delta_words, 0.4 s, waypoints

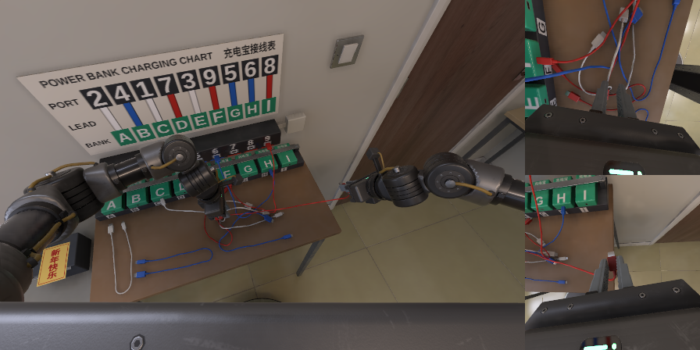R 259 618 375, -27 82 50, 88 0 47, 16. L -118 693 326, 20 98 3, 16 0 -99, 17. Base. Head 0 56. Camera 771, 0 83 56, 100 0 0

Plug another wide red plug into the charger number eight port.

R down 1 away 1 tipaway 0 close 16 L right 2 down 2 near 2 B500500500
